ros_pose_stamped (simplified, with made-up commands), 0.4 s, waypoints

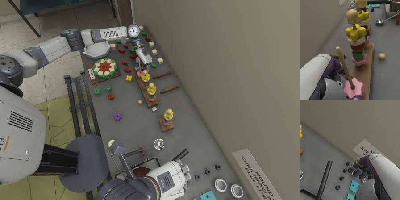R 575 -199 278, 0 0 -100, 98 20 0, 70, tips 15 5 124, 21 89 126, 4 90 126, -12 90 121, -28 92 108. L 572 339 75, -29 -31 -91, -68 73 -3, 21, tips 16 -21 125, 15 -69 125, 6 -44 66, -10 -42 58, -21 -40 53. Camera 536 -194 773, 7 44 -89, 98 -18 -1
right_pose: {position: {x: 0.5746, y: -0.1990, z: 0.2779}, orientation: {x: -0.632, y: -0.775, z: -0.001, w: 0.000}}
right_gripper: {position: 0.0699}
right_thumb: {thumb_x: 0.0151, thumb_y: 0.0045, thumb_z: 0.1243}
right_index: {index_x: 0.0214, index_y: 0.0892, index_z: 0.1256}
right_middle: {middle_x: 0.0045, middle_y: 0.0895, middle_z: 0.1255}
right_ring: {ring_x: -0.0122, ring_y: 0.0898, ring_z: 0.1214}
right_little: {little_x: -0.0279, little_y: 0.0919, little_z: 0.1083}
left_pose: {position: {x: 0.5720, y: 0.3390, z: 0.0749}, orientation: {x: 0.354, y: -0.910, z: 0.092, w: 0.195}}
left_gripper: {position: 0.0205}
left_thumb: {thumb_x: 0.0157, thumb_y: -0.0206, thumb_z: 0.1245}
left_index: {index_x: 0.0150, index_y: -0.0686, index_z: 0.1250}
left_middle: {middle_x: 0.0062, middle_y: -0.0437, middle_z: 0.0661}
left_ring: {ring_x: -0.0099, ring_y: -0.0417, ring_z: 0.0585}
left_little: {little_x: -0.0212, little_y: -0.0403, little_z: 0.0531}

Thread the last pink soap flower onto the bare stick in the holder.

right_pose: {position: {x: 0.5746, y: -0.1989, z: 0.2780}, orientation: {x: -0.632, y: -0.775, z: -0.001, w: 0.000}}
right_gripper: {position: 0.0700}
right_thumb: {thumb_x: 0.0152, thumb_y: 0.0046, thumb_z: 0.1250}
right_index: {index_x: 0.0214, index_y: 0.0894, index_z: 0.1256}
right_middle: {middle_x: 0.0045, middle_y: 0.0897, middle_z: 0.1255}
right_ring: {ring_x: -0.0121, ring_y: 0.0900, ring_z: 0.1214}
right_little: {little_x: -0.0278, little_y: 0.0919, little_z: 0.1083}
left_pose: {position: {x: 0.5757, y: 0.3426, z: 0.0763}, orientation: {x: 0.354, y: -0.910, z: 0.092, w: 0.195}}
left_gripper: {position: 0.0287}
left_thumb: {thumb_x: 0.0154, thumb_y: -0.0136, thumb_z: 0.1247}
left_index: {index_x: 0.0148, index_y: -0.0764, index_z: 0.1254}
left_middle: {middle_x: 0.0062, middle_y: -0.0438, middle_z: 0.0672}
left_ring: {ring_x: -0.0099, ring_y: -0.0417, ring_z: 0.0594}
left_little: {little_x: -0.0208, little_y: -0.0402, little_z: 0.0531}
